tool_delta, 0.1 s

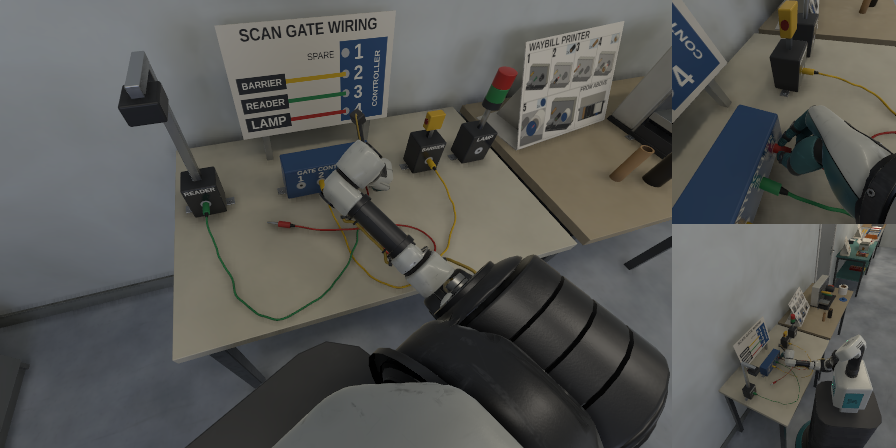R 88 556 569, -34 79 50, 93 21 31, 0, tips 10 37 123, 16 57 125, 6 45 63, -10 43 56, -22 42 51. Base. Head -40 52. Camera 612, 2 81 59, 100 -3 0

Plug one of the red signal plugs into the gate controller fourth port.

R498499501501501499500t509533484i507466481m500500500r500499500l500500500 B500500500 E500500
